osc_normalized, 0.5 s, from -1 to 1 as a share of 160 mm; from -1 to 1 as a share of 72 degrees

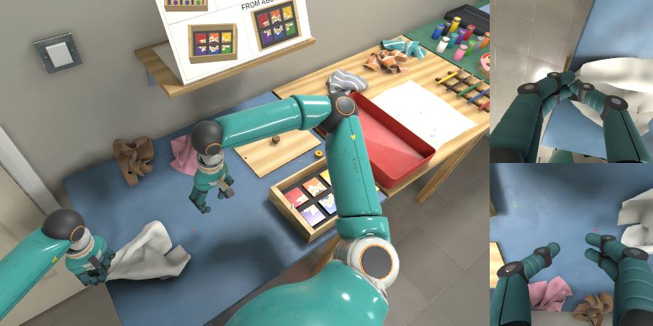R 446 -77 133, 0 -1 -100, -9 100 -1, 33, tips 0 -24 145, 12 26 146, -12 26 146. L 465 240 46, 0 1 -100, 30 -96 -1, 0, tips 0 6 145, 12 -3 146, -12 -5 147. Base. Camera 33 137 862, 50 -38 -78, -56 -82 3

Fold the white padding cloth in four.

[-0.089, 0.461, -0.096, 0.001, 0.000, -0.061, 0.48, 0.000, -0.023, 0.003, 0.000, -0.001, 0.001, 0.000, 0.004, 0.007, 0.000, 0.000, 0.000, 0.000, 0.000, 0.000, 1.00, 0.000, 0.000, 0.000, 0.000, 0.000, 0.000, 0.000, 0.000, 0.000, 0.000, 0.000, 0.000]
